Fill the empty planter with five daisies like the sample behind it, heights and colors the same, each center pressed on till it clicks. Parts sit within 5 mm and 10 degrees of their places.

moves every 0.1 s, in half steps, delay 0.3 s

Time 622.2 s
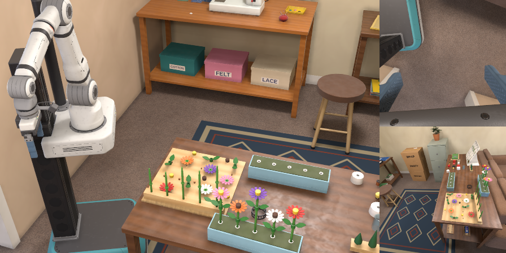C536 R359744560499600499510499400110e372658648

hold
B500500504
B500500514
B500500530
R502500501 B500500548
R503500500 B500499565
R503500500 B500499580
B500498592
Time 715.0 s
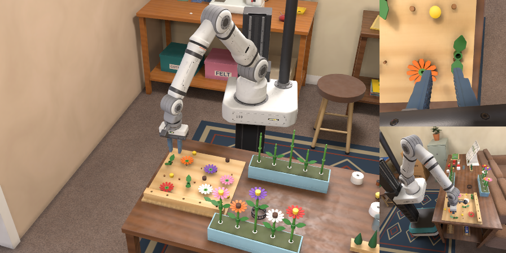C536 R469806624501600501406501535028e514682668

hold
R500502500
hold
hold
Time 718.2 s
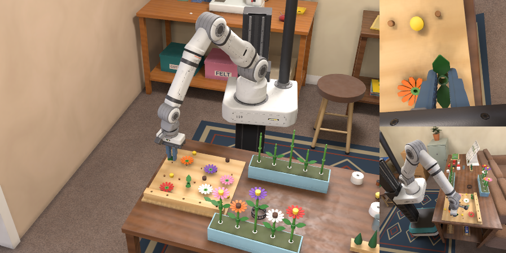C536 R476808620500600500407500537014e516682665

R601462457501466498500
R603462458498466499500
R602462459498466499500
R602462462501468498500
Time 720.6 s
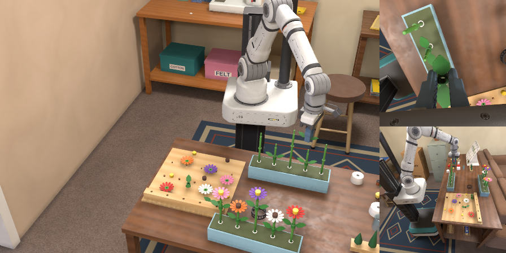C536 R604761584499600500450500414014e578670666

R530508497500480500500
R516510499
R506512499
hold
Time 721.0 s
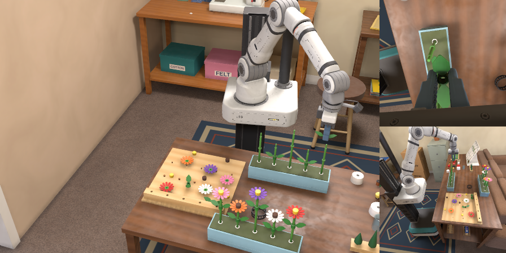C536 R615760583500600500467500406014e583672664

hold
R500500500
hold
R502502501
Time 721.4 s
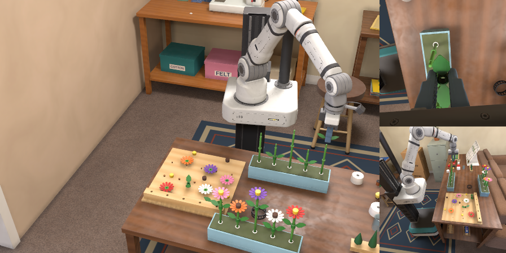C536 R616761582500600500468500405014e583673663

R505508514
R509516524
R509524527
R507532520
R504534511
R502530504
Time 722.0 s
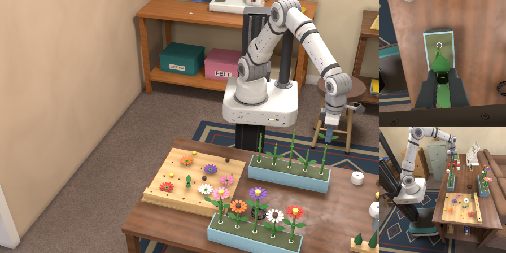C536 R617765587500600500468500405014e584672665

R499528502
R500528500
R500524500
R500518500
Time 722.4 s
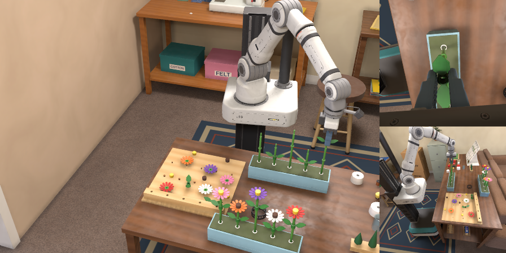C536 R618771588500600500468500405014e585673664

hold
R499504502
R500500500
R500500500
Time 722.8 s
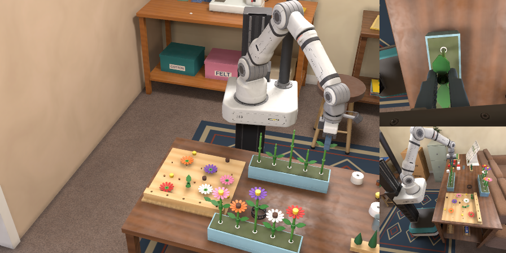C536 R618775588500600500468500405014e585674663

hold
R500506500
R500520500
R500534500
R500542500
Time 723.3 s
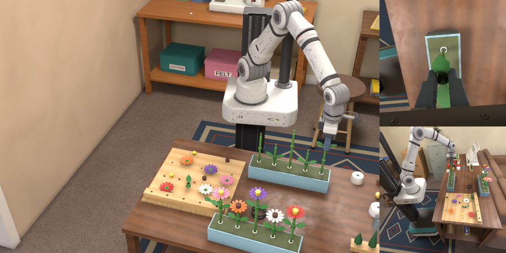C536 R618775588500600500468500405014e585674662

R499544502
R499542502
R500534500
R500522500
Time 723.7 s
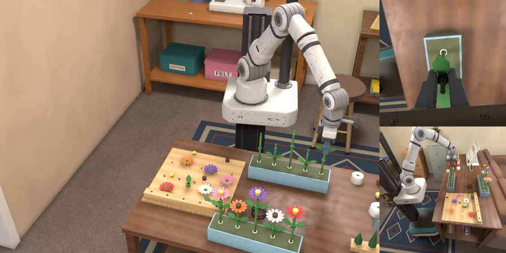C536 R618782587500600500468500405014e586676660

R500510500
R500504500
hold
hold
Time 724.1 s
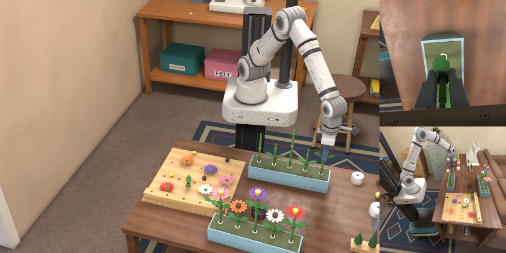C536 R618788587500600500468500405014e587678657

hold
R500500503500500500510
hold
R500500500
hold
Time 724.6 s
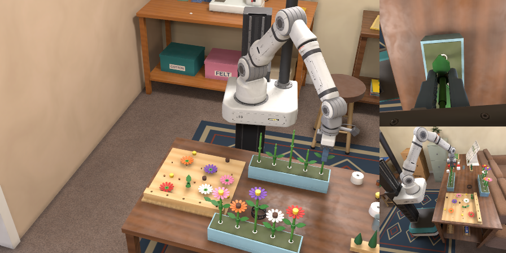C536 R618788588500600500468500405016e587678657

hold
hold
R500478500
R500452500
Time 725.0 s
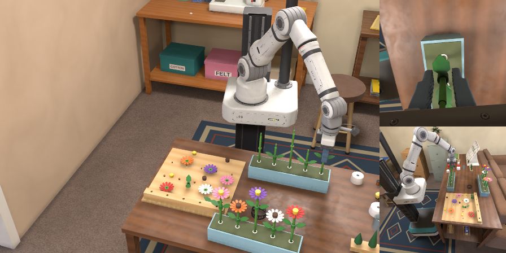C536 R618788587500600500468500405024e587678657

R500422500
R500404500
R495392496
R488394493500500500504
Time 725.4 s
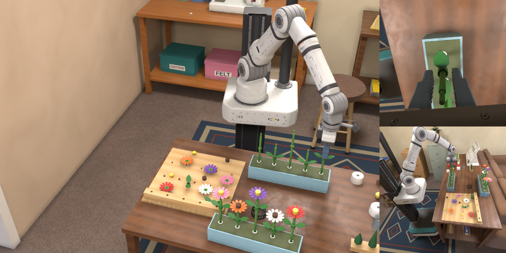C536 R618780587500600500468500405024e586675661

R465416483500504500500
R444448475500512500500
R419492468500520500500
R405524470500526500500
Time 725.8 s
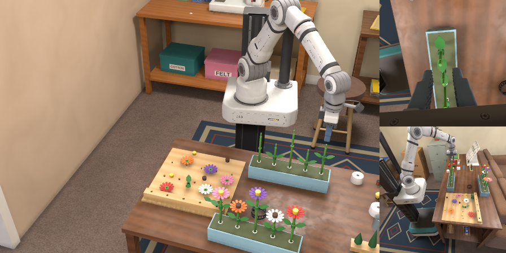C536 R615759586500600500467500405028e582670667

R396542481502530501500
R393544489500530500500
R393546499500530500500
R392544503499530502500
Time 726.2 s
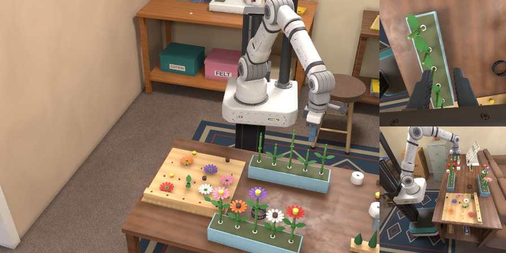C536 R596761580500600500451500413028e575670664

R392544506500530503500
R394544507499530502500
R393546509500530500500
R393546511500528500500
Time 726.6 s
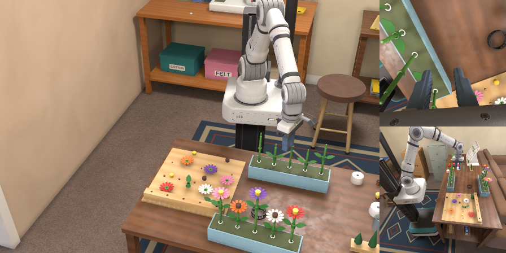C536 R571771581500600500432500427028e567670663

R393544511502528501500
R394544510500530503500
R394544510499530502500
R393546511500530500500
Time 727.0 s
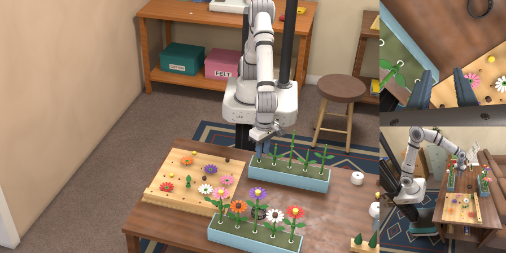C536 R551780583501600500420501441028e558672661

R393544511500530500500
R394544510499530502500
R394544510500528503500
R393544511502528501500
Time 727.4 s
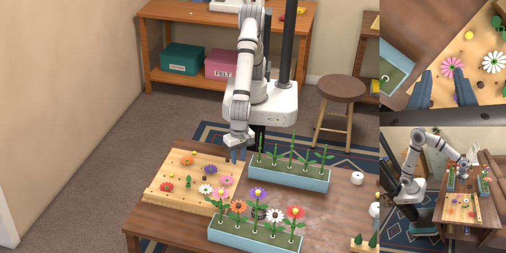C536 R529789585501600500409501459028e547676657

R393546511500530500500
R396546511499530502500
R401548510499530502500
R411548510500528500500
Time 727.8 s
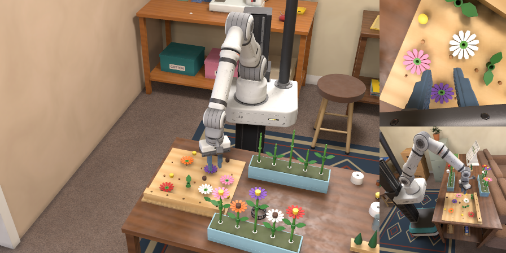C536 R507798587501600500402501480028e535682653

R434544507500524500500
R462536504500516503500
R484524501500508503500
R494516501
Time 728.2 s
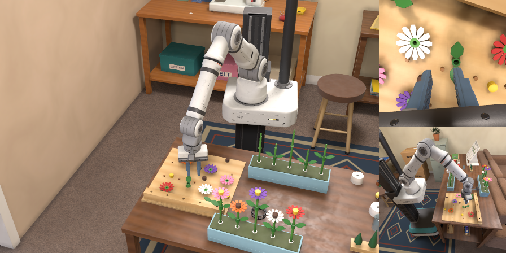C536 R489808590501600500400501499028e524689650

hold
hold
hold
R500500500
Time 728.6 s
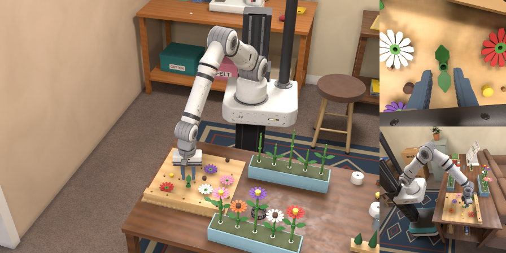C536 R486812590500600500400500503028e523692649

R498502499
R500514497
R498528496500502500500
R498536496
R500538497
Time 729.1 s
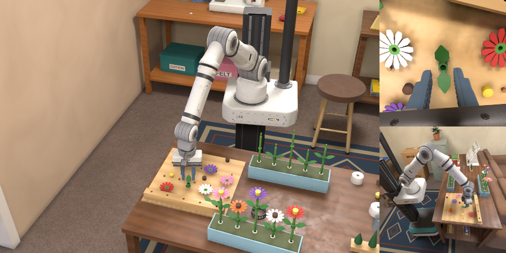C536 R486814589500600500400500503028e522693648

R500528500
R502518501
hold
hold
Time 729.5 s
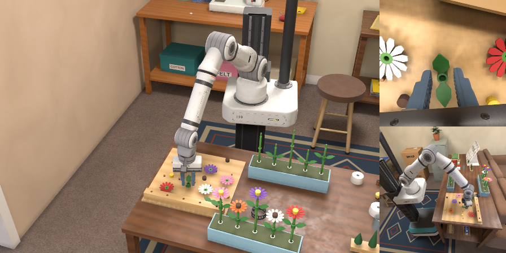C536 R486820589500600500400500504028e521697645

hold
R500500500500500500483
hold
hold
hold
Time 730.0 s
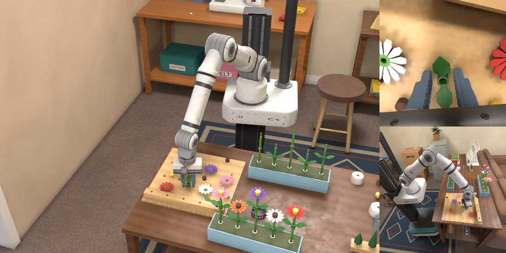C536 R486821589500600500400500504028e521697645

R500500500500500500495
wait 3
R502480501
R506456502
R526434505500492500500
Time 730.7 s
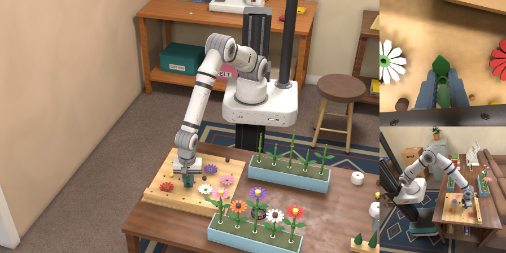C536 R486821589500600500400500504014e520697645

R548428509500484500500
R565428514500474500500
R571432516501466498500
R576438516501462498500
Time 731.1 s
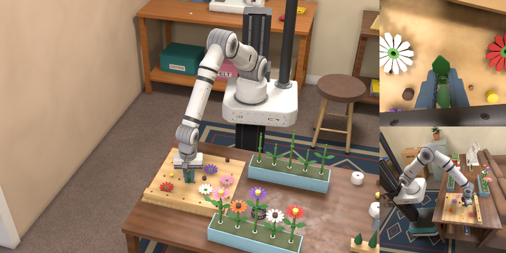C536 R490811590500600500400500500014e526689650

R577440514501460498500
R578440517500460500500
R578440517498462499500
R578440517500462497500
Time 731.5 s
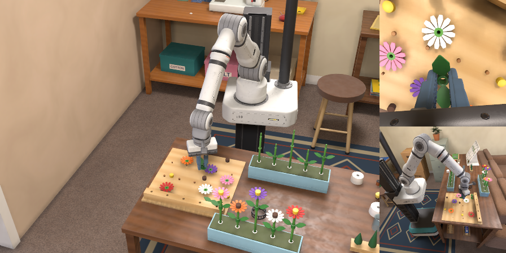C536 R505797593500600500403500476014e536678657

R579440515501462498500
R578440517501462498500
R578440517500460500500
R578440517500460500500
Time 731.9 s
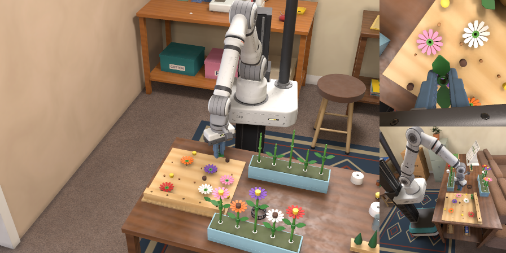C536 R523783596500600500415500447014e546670667

R577440514500462500500
R577442514501462498500
R576446516501462498500
R566458515501462498500
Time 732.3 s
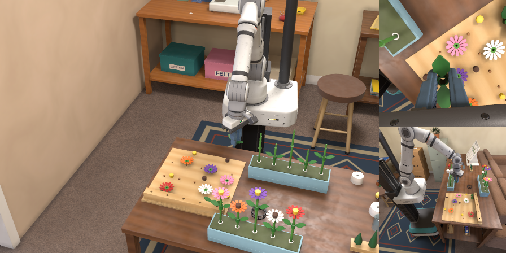C536 R537772599499600500431499428014e555664677

R554472511501462498500
R538488506498468499500
R525498504498478499500
R513506503500488500500
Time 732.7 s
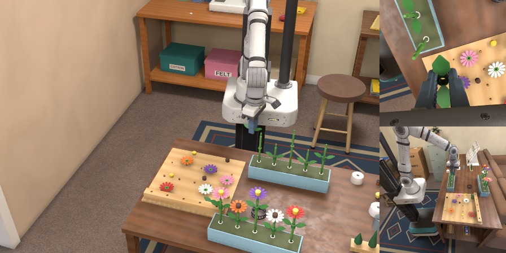C536 R552762602499600500453500412014e560661684

R506508502
hold
hold
hold
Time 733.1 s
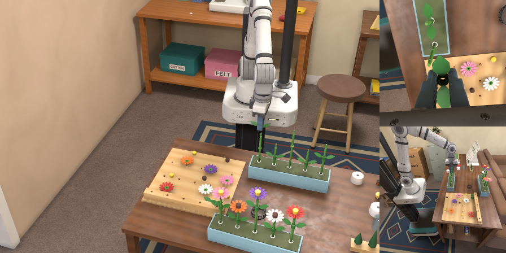C536 R557762603500600500467500406014e561661685

R498502499
R499504502
R505508514
R509514524
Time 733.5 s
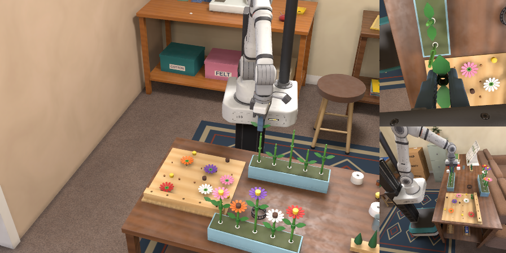C536 R557762603500600500466500406014e561661684

R511526526
R507534520
R504534511
R502530504
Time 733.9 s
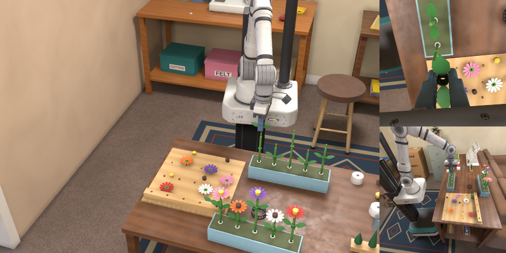C536 R558765606500600500466500406014e561660686

R502528501
R500528500
R500524500
R500518500
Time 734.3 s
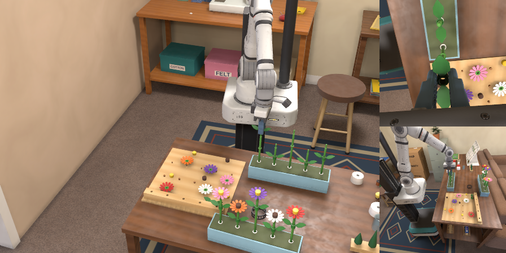C536 R559772608500600500466500406014e561661684

R500510500
hold
hold
hold
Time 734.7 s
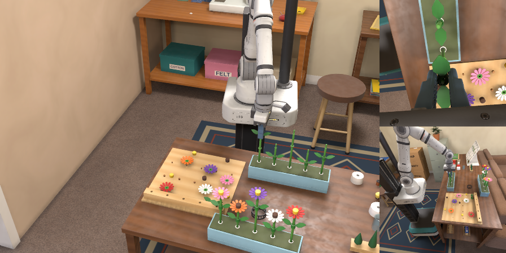C536 R559776608500600500466500406014e561662682

R500514500
R500528500
R500540500
R500544500
R499544502
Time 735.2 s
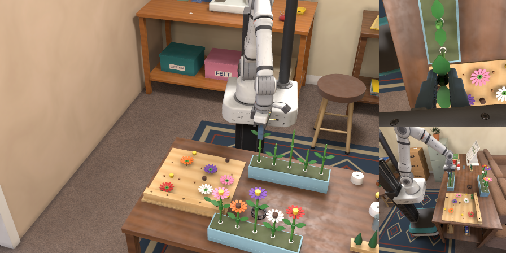C536 R559778608500600500466500406014e561662680

R500538500
R500526500
R500516500
hold
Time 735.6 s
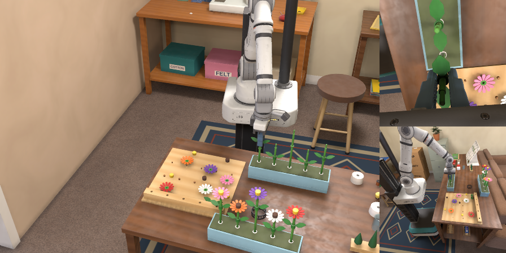C536 R559787608500600500466500406014e561664674

hold
hold
R500502500500500500510
hold
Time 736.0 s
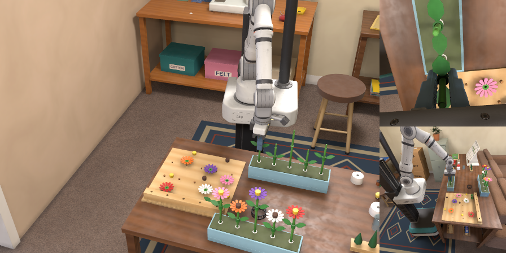C536 R559789608500600500466500406014e561665673

hold
R500500500
hold
hold
R500478500
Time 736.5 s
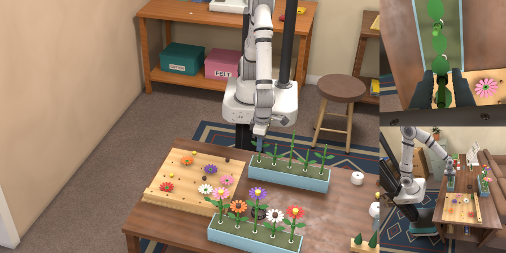C536 R559790608500600500466500406024e561665673

R500452500
R502424501
R500408500
R494402501
R486408505500500500540
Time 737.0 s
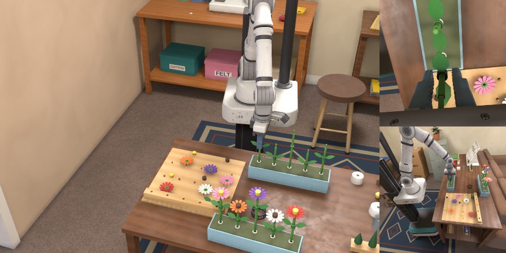C536 R559783608500600500466500406024e561663679

R466442512501502498540
R446484514501504498540
R427530500500508500540
R418556482500510500538
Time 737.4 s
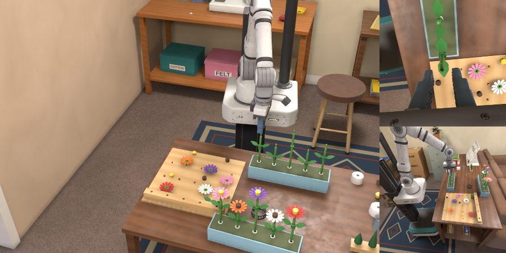C536 R557764609500600499466499406024e561659690

R417570467502510501500
R420572456502510501500
R424572452499510502500
R426572448499510502500
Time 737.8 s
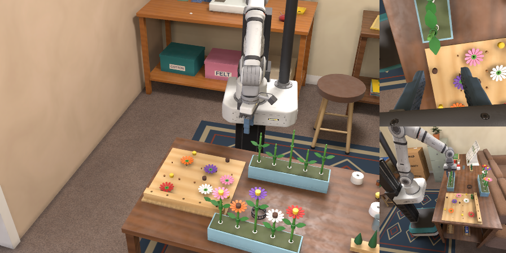C536 R542770608501600500461500408057e555662681

R427570447499508502500
R429570445499508502500
R429570445499510502500
R430572447499510502500
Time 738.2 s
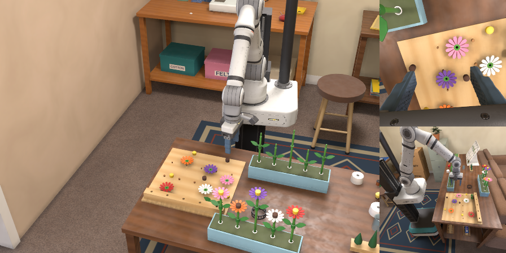C536 R526785598500600501455501411072e546671665

R435572450500510500500
R443568456500510500500
R460556470499508502500
R476542482499506502500
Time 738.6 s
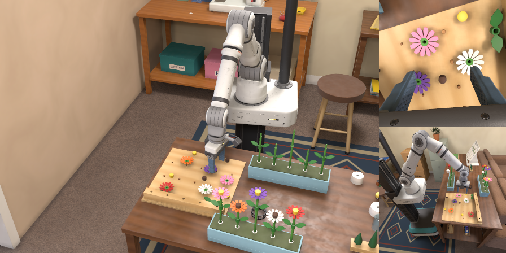C536 R510801586500600501448501415072e536683651

R492526491
R498516496
hold
R500502500
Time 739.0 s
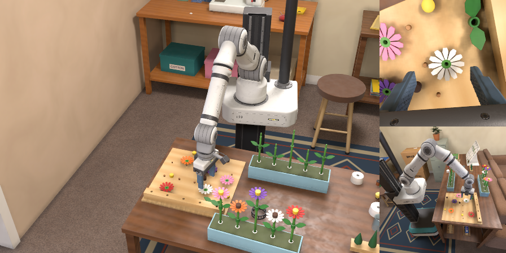C536 R504810581500600501444501417072e532692644

hold
hold
R500512500
R501526498
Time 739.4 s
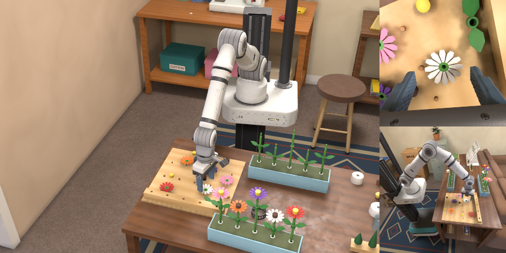C536 R503812581500600501444500417072e532692644

R501536498
R501534498
R500526500
R500514500
R500508500
